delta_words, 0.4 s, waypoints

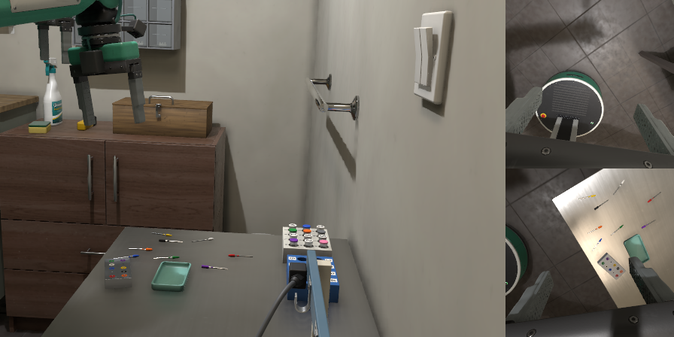R -230 155 980, 15 99 0, 92 -14 -36, 91. L -474 86 1426, 0 100 0, 68 0 -74, 110. Camera 392, 1 23 97, 100 -4 0

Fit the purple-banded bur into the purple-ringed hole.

R right 50 down 35 near 24 tipnear 8 ccw 30 tipright 10 close 10 L left 1 away 1 tipaway 0
